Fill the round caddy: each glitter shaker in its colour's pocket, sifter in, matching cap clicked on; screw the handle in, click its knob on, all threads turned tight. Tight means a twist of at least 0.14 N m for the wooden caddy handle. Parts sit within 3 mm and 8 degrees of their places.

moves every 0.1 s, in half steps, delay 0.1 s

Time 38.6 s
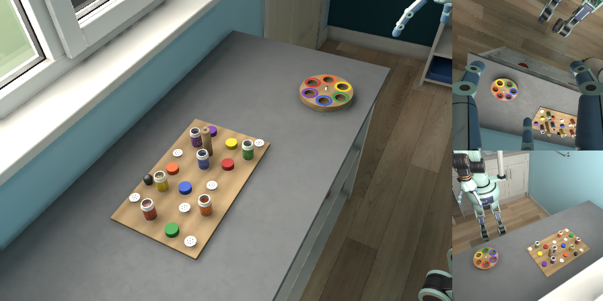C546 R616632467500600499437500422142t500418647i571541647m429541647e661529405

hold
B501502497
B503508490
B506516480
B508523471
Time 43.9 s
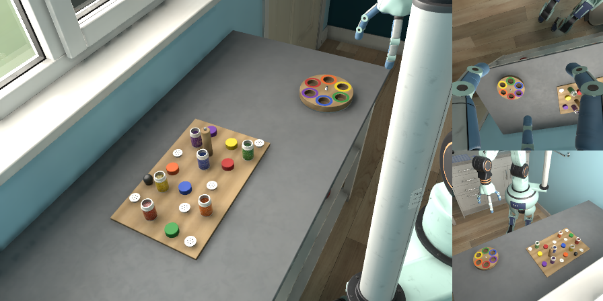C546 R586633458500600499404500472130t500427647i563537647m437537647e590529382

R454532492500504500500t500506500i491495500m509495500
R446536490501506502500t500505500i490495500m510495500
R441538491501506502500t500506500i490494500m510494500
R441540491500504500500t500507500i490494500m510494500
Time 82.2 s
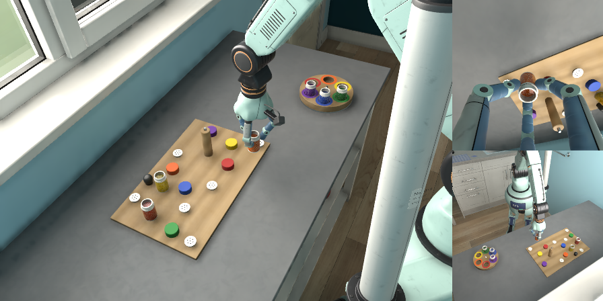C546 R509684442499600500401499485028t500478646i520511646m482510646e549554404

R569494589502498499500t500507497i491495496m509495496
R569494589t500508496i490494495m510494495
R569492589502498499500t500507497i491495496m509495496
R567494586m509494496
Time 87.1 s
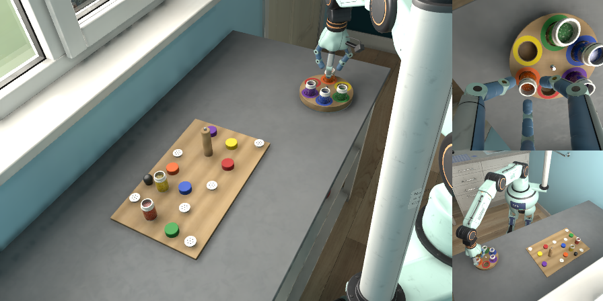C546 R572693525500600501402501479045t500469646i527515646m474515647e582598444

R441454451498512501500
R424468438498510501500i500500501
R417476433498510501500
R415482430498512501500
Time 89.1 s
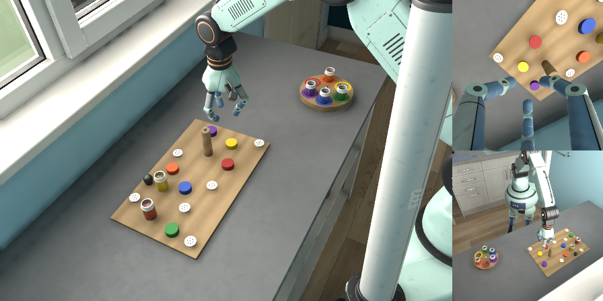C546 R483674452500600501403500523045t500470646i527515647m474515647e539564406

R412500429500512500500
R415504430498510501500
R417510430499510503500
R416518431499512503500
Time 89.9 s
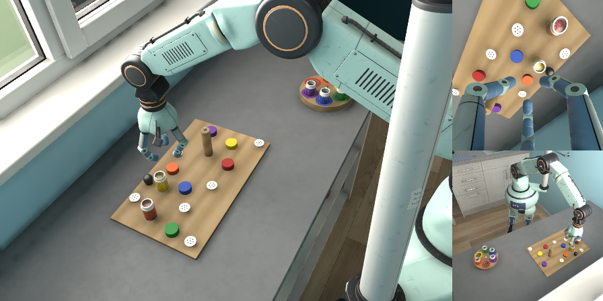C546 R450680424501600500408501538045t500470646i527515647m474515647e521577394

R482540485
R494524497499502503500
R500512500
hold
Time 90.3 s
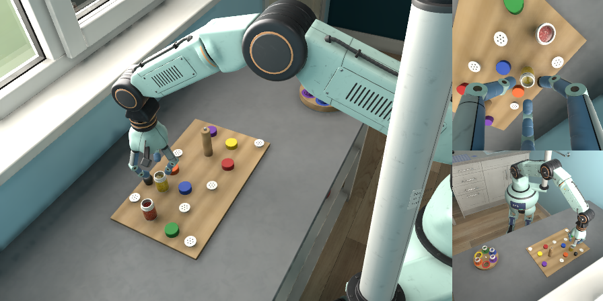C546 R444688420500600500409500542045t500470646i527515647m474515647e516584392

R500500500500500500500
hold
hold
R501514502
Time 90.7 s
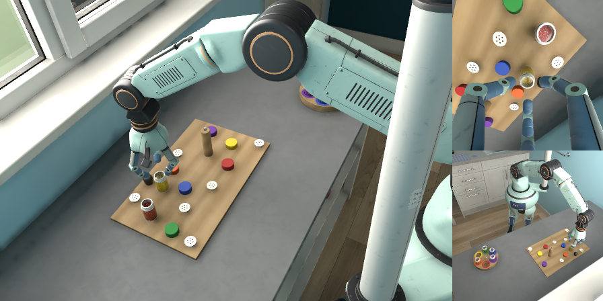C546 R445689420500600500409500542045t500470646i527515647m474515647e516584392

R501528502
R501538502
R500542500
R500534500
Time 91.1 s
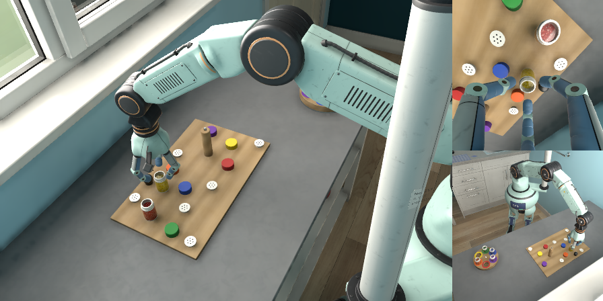C546 R445694420500600500409500542045t500470646i527515647m474515647e515587393

R500524500
R500510500
hold
hold
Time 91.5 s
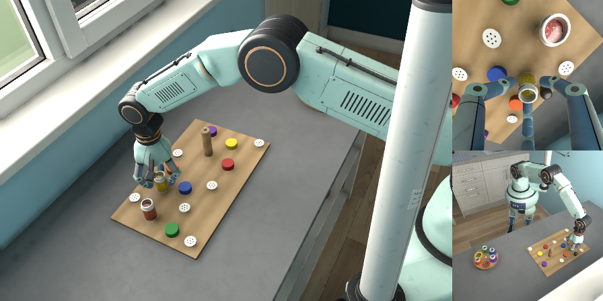C546 R445699420500600500409500542045t500470646i527515647m474515647e514591394

Rt500504501i495497500m504497500
hold
Rt500505500i495497500m504497500
Rt500506500i495497500m505498500
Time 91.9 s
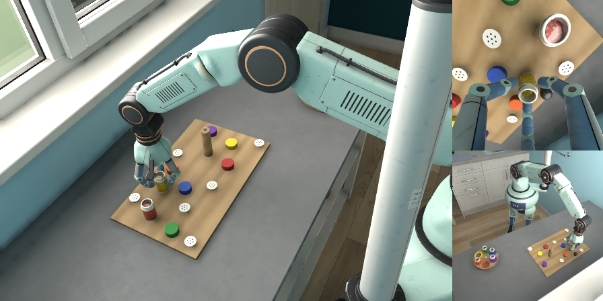C546 R445699420500600500409500542037t500473647i523513647m477513647e514591393

Rt500506500i495497500m505498500
Rt500506500i495497500m505498500
Ri499499500m501500500
Rt500505498i493496497m506497497
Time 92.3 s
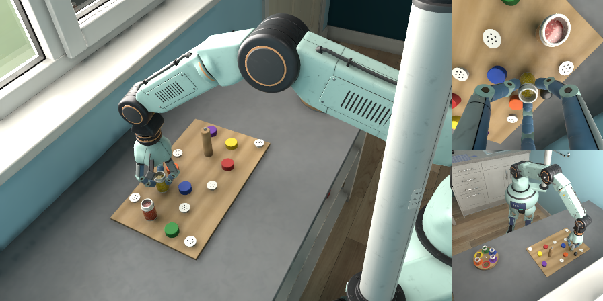C546 R445699420500600500409500542030t500478647i520511648m480512647e514591393

Rt500508496i488493494m511493495
Rt500511494i484491491m515491492
R500498500
R500484500
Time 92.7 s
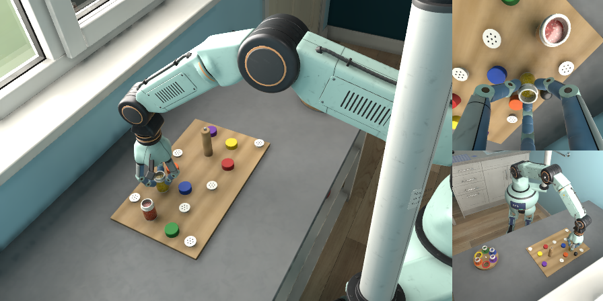C546 R445699420500600500409500542027t500479646i519511647m480511646e514591393

R501464502i486492493
R506438503500502500500
R514420508499506498500
R527416519499506498500
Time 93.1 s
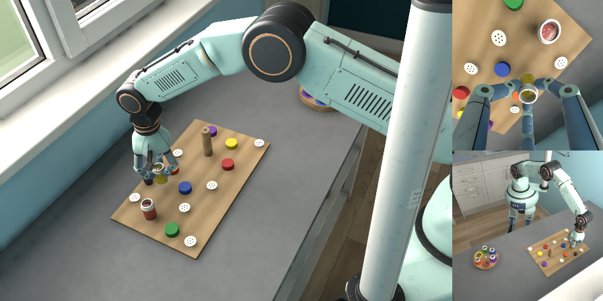C546 R446689421500600500410500543027t500479646i519510646m481511646e516585393

R542420531500506500500
R557432538500506500500
R569448546499506498500
R575462553499506498500
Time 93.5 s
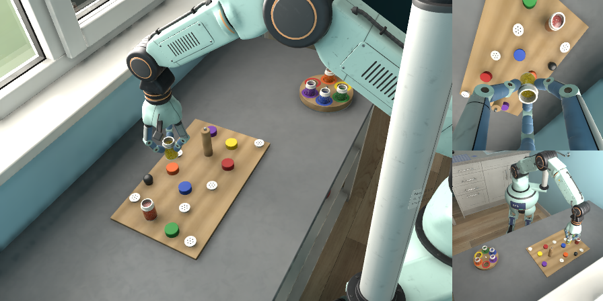C546 R456673428499600500412499547027t500479646i519510646m481511646e525571395

R581474559499508498500
R584484560499508498500
R586492559502506499500
R587498560502506499500
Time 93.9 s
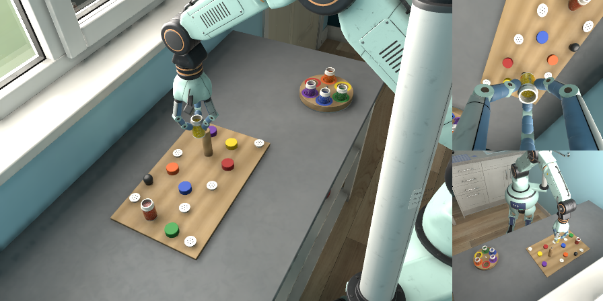C546 R474668440500600500415500552027t500479646i519510646m481511646e536561400

R587504560499506498500
R589508561499506498500
R589508561502508499500
R588508559502508499500i485493493m514493493
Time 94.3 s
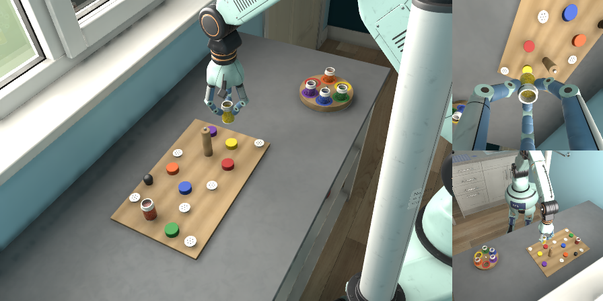C546 R496669455500600500418500557027t500479646i519510646m481511646e548556406

R587508560500506500500
R587508560499506498500
R587508560501506497500
R587508560502506499500
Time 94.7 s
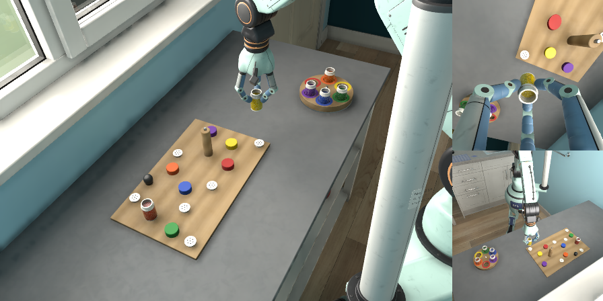C546 R513671467500600499420500560027t500479646i519511646m480511646e555556411

R587508560502508499500
R588510559502508499500
R586510559500506500500
R587508560500506500500
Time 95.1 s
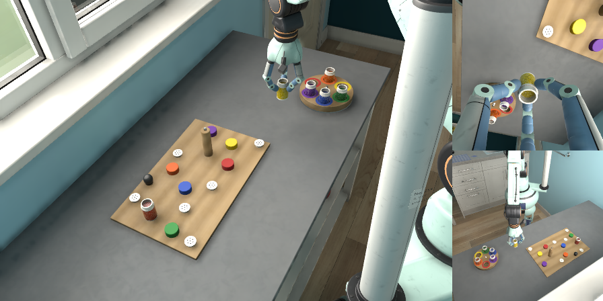C546 R532673480500600500423500564027t500479646i519511646m480511646e563557417

R588510559501506497500
R588510559501506497500
R586510559502508499500
R587512560502508499500
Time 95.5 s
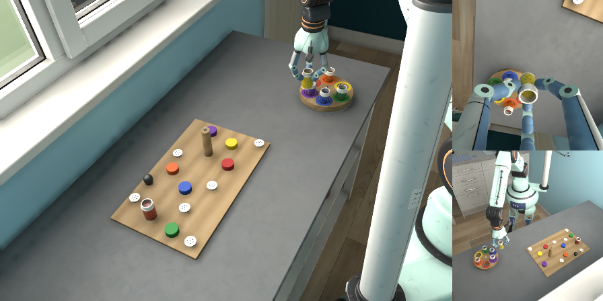C546 R551675493500600500426500568027t500479646i519511646m480511646e571561424

R587512560500506500500
R588514559500506500500
R586516559502506499500
R576518550502506499500
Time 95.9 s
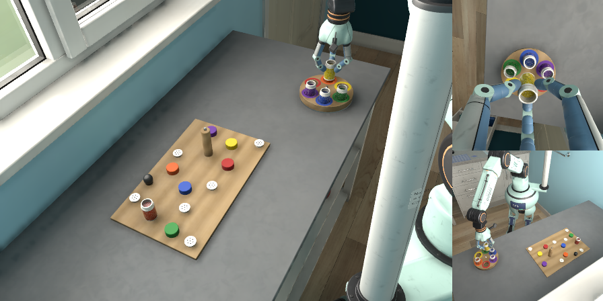C546 R570678506500600499430500572027t500479646i519511646m480511646e580569432

R562520542502506499500
R542520529
R524516516502502499500
R510508508t500510496m515494493
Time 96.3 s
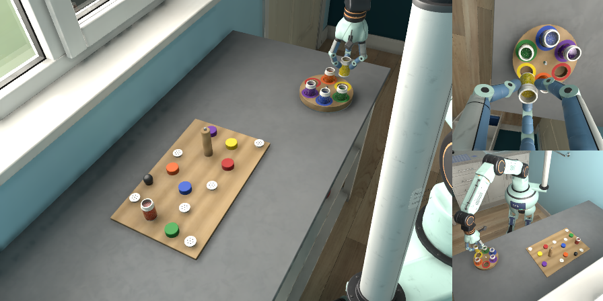C546 R582682514500600500432500574027t500479646i519511646m480511646e586577437

R502504503
R500502500
hold
hold
R499510498
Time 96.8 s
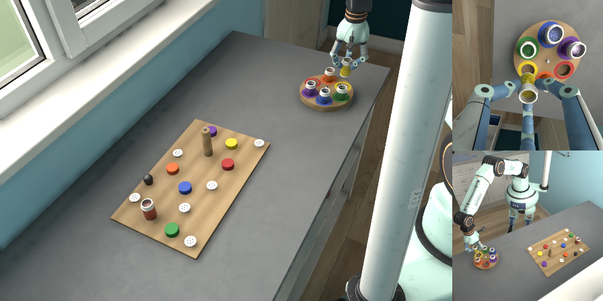C546 R582683514500600500433500574027t500479646i519511646m481511646e587578438

R499524498
R499538498501500502500
R500544500
R502544499503500501500
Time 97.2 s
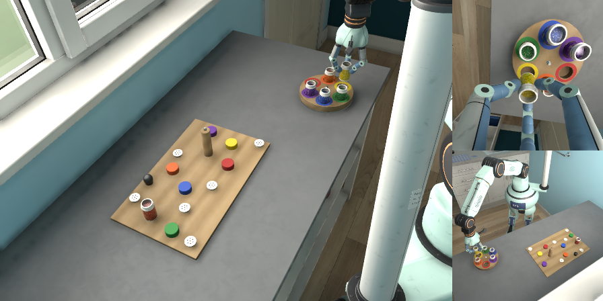C546 R582688514500600501433499574027t500479646i519511646m481511646e587581439

R500538500
R500530500
R500524500
R500516500
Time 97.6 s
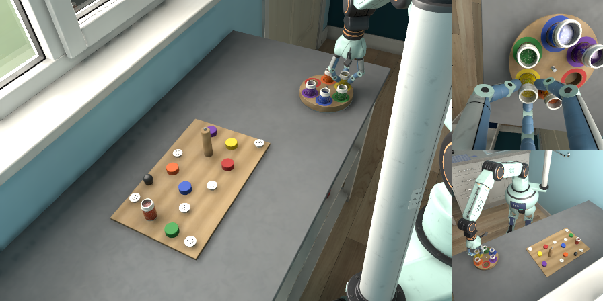C546 R582696514499600502433499574027t500479646i519511646m481511646e587585441

R500510500
R500506500
hold
hold
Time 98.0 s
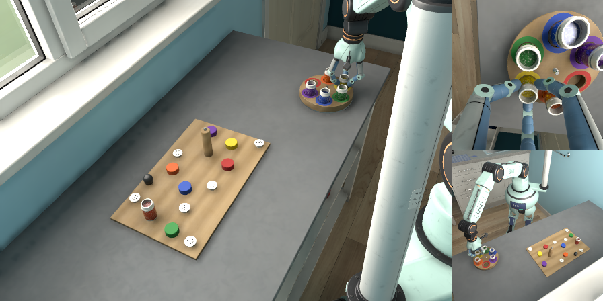C546 R582699514499600502433498574027t500479646i519511646m481511646e587587441

Rt500505498i492496497m508496497
Rt500499500i499500500m501500500
Rt500498500i502501500m498501500
Rt500496500i503502500m497502500
Rt500492500i507504500m493504500
Ri507504500m493504500
Ri505503500m496502500
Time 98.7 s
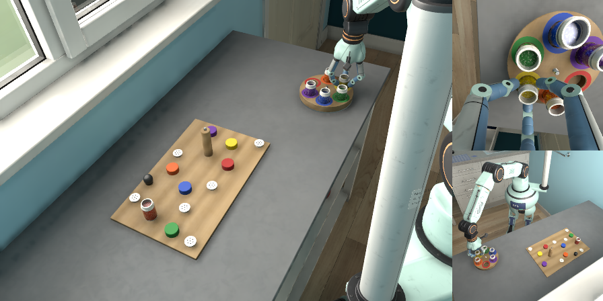C546 R582699514499600502433498574035t500475646i522513647m477513647e587587441

Ri502501500
R500490500
R499474498
R489460490
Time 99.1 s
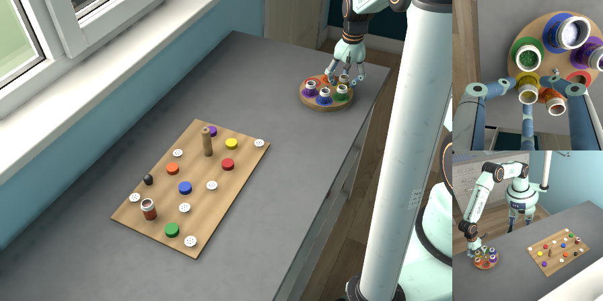C546 R582698514499600502433498574046t500470646i527515647m473516647e587586441

R471450478500496500500
R449458460500494500500
R430476444498494501500
R420492435497494499500
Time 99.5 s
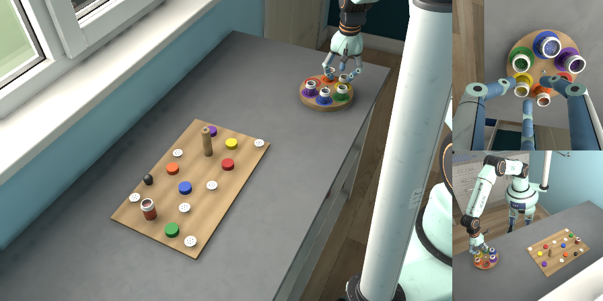C546 R576689509499600502431498572046t500470646i527515647m473515647e584576437

R416498431497492499500
R417500433500492500500
R416500431500494500500
R416500431498494501500
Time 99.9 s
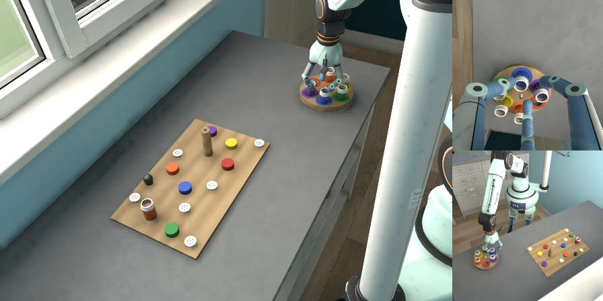C546 R556688493500600502427498568046t500470646i527515647m473515647e572566428

R417500433498492501500
R417502433498492501500
R417500433498494501500
R417500430498494501500
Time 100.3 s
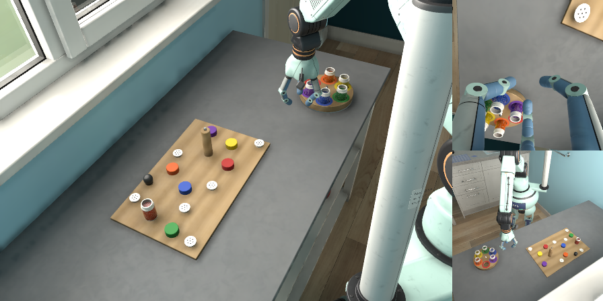C546 R540688480500600502424499565046t500470646i527515647m473515647e565563423

R416500431498492501500
R416502431498492501500
R417502433498494501500
R416500431500494500500
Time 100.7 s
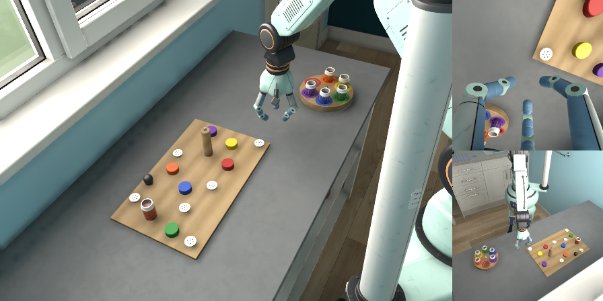C546 R521688465500600501420499560046t500470646i527515647m473515647e556561416

R416500431500492500500
R416502431498492501500
R416502431498492501500
R416500431498492501500
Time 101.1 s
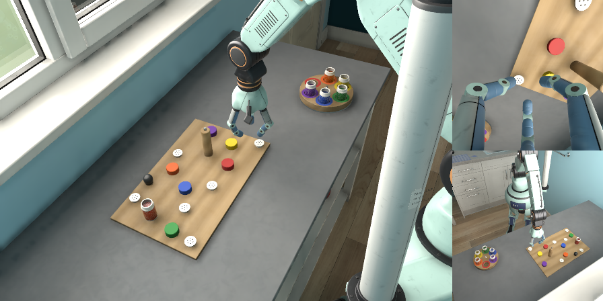C546 R503688450500600501417499556046t500470646i527515647m473515647e546561410

R416500431498494501500
R417500430498494501500
R416500431498492501500
R416500431500492500500
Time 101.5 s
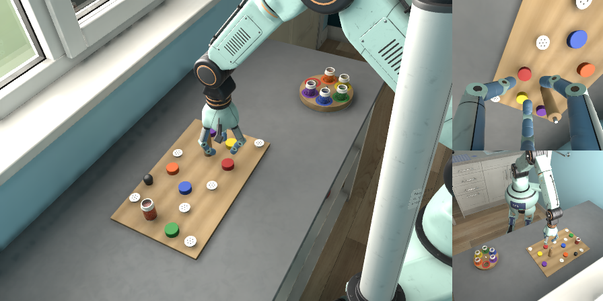C546 R484688435500600500414500552046t500470646i527515647m473515647e536563402

R417502430500492500500
R417502430499494503500
R415500430499494503500
R416500431498492501500
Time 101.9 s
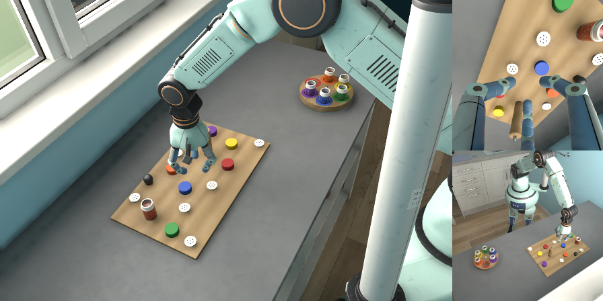C546 R466688420500600501412500547046t500470646i527515647m473515647e526568394

R416500431498492501500
R420500435498494501500
R433500445500494500500
R450502458
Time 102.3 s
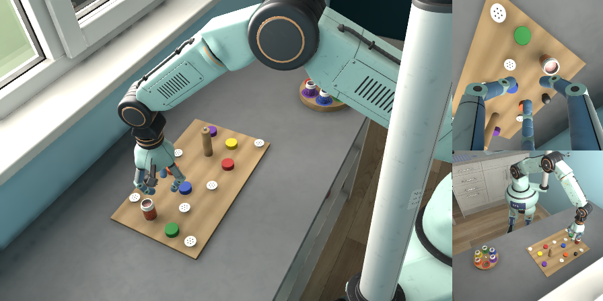C546 R448688405501600500409501542046t500470646i527515647m473515647e517577386

R464500470499496503500
R479500484499498503500
R492500495
hold
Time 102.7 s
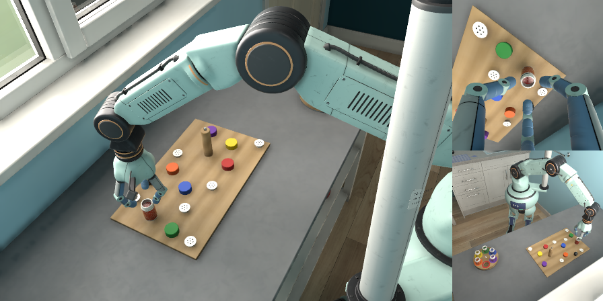C546 R439689398500600500408500540046t500470646i527515647m473515647e513582382

R500500500
hold
R500508500
R501520502
R503532501
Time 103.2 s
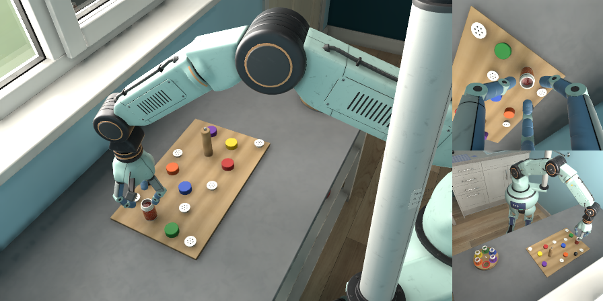C546 R439689398500600500408500540046t500470646i527515647m473515647e512582382

R501540502
R501538502
R500530500
R500516500
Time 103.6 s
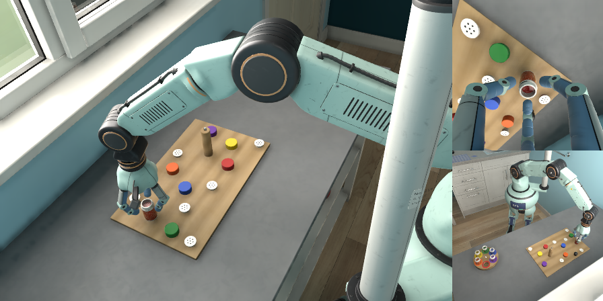C546 R440697398500600500408500540046t500470646i527515647m473515647e511587382

R500506500
hold
hold
Rt500504500i495497500m504498500
hold
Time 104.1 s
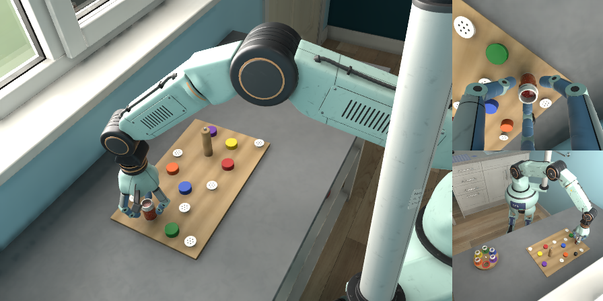C546 R440699398500600500408500540046t500470646i527515647m473515647e510588382

Rt500504500m504498500
Rt500504500i495497500m504498500
Rt500504500i495497500m504498500
Rt500504500i495497500m504498500
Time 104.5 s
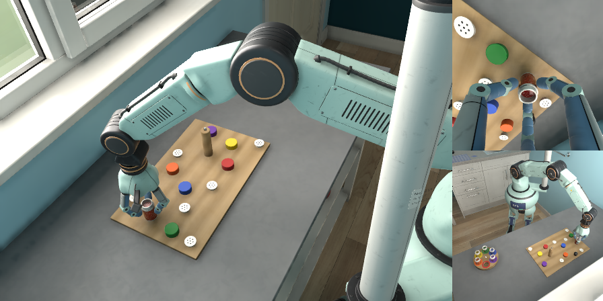C546 R440699398500600500408500540035t500474646i522512647m477513647e510588382

Rt500504501i495497500m504497500
Rt500499500i498499499m501499499
Rt500504498i493496496m506496497
Rt500508496i488493493m512494494
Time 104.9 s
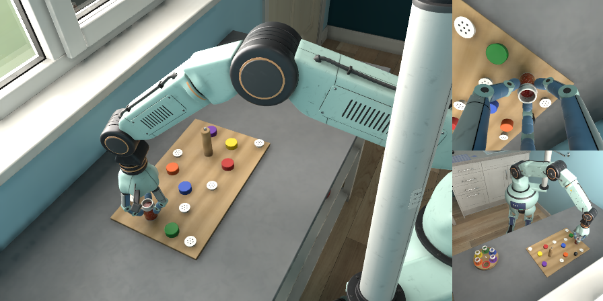C546 R440699398500600500408500540030t500477647i519510647m479512647e510588382

R500498500t500511495i485492492m515493493
R500484500i487493494
R501466502
R510442508500502500500i487493494
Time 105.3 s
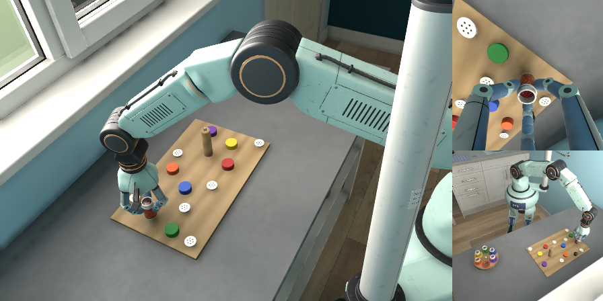C546 R440697398500600500408500540027t500478646i518510646m480511646e511587382

R518426519500504500500m513492494
R534426534499506498500
R546436547499506498500
R556450560500506500500
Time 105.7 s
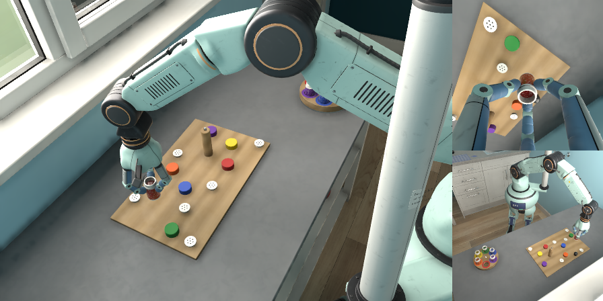C546 R446680405500600500410500543027t500478646i518510646m480511646e519573385

R566462568500508500500
R570474572501508497500
R571484574501506497500
R572490576499506498500
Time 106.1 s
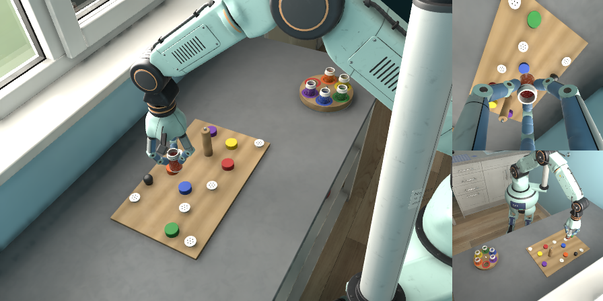C546 R459674418500600500412500548027t500478646i518510646m480511646e526565390

R572496576500508500500
R573500578502508499500
R573502578502506499500
R573504578499506498500
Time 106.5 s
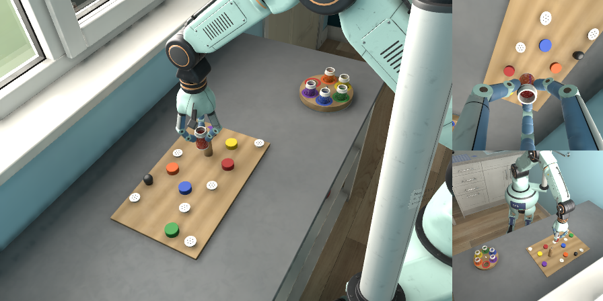C546 R475674435500600500415500552027t500478646i518510646m480511646e536560398

R574502579499508498500
R576504578502508499500
R575504576502506499500
R572504576502506499500
